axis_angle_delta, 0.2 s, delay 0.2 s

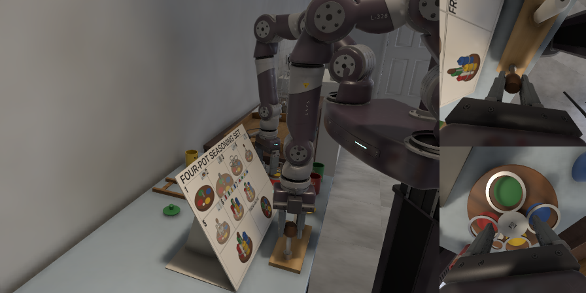R 236 -390 59, 0 0 -100, 37 -93 0, 81. L 291 56 94, -1 0 -100, -97 26 1, 33. Base. Camera 547 698 582, -11 -92 -37, -99 12 1

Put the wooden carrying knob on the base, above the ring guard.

right position: 0.0 0.3 4.0; rotation: 0.08 0.09 0.99 1.0
left position: 0.3 -0.3 2.8; rotation: 0.04 0.05 1.00 2.3; gripper: 2.4
base: 0.0 0.0 0.0
